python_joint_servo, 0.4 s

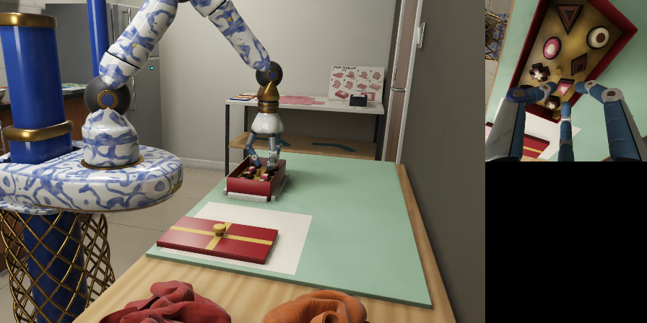R joints -34 28 -5 112 3 40 25, 430 213 92, 1 0 -100, 100 3 1, 34, tips 0 -25 146, 21 12 146, -22 12 147. Torso joints 506. Base. Camera 673 -863 424, -27 92 -29, 96 29 2
arm.servo_j([-0.596, 0.485, -0.088, 1.959, 0.060, 0.694, 0.442])
arm.gripper.move(0.034)
arm.move_thumb(0.000, -0.025, 0.146)
arm.move_index(0.021, 0.012, 0.146)
arm.move_middle(-0.022, 0.012, 0.147)
torso.move(0.506)
base.move(0.000, 0.000, 0.000)

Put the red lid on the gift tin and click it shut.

arm.servo_j([-0.510, 0.387, -0.117, 2.051, 0.065, 0.699, 0.380])
arm.gripper.move(0.035)
arm.move_thumb(0.000, -0.026, 0.147)
arm.move_middle(-0.022, 0.013, 0.147)
